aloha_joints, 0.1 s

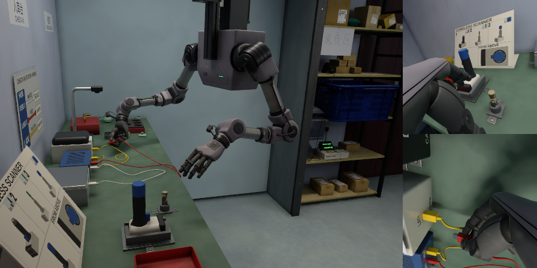R joints -11 44 102 78 -60 131, 455 -363 75, 64 75 -17, -18 -7 -98, 5, tips 15 37 124, 21 57 125, 5 57 125, -12 43 55, -28 40 51. L joints -31 11 133 -9 -45 46, 379 306 139, 42 -20 -88, -84 -46 -30, 96, tips 15 12 123, 26 -105 124, 5 -106 125, -16 -106 122, -40 -102 103. Torso joints 509. Base. Camera 934 1190 569, -53 -80 -27, -84 55 3
[-0.538, 0.185, 2.314, -0.159, -0.791, 0.805, 1.00, 0.015, 0.012, 0.123, 0.026, -0.105, 0.124, 0.005, -0.106, 0.125, -0.016, -0.106, 0.122, -0.040, -0.102, 0.103, -0.186, 0.766, 1.773, 1.363, -1.046, 2.288, 0.05, 0.015, 0.037, 0.124, 0.021, 0.057, 0.125, 0.005, 0.057, 0.125, -0.012, 0.043, 0.055, -0.028, 0.040, 0.051, 0.509, 0.000, 0.000, 0.000]

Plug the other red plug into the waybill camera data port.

[-0.545, 0.201, 2.314, -0.160, -0.785, 0.822, 1.00, 0.015, 0.012, 0.123, 0.026, -0.105, 0.124, 0.005, -0.106, 0.125, -0.016, -0.106, 0.122, -0.040, -0.102, 0.103, -0.188, 0.760, 1.776, 1.356, -1.046, 2.291, 0.00, 0.018, 0.063, 0.112, 0.020, 0.043, 0.120, 0.005, 0.044, 0.118, -0.012, 0.043, 0.056, -0.028, 0.040, 0.051, 0.509, 0.008, -0.042, -0.079]
